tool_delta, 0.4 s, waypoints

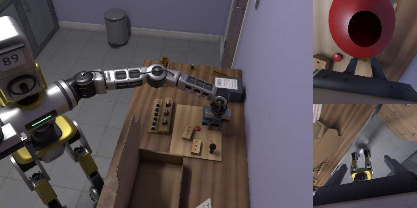R -364 608 348, 0 100 0, -75 0 -66, 110. L 272 1034 815, 0 100 0, 99 0 -17, 38. Base. Camera 1057, 0 73 68, 100 0 0

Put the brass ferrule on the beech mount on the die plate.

R500500500 L499500500500500500463 B500500500
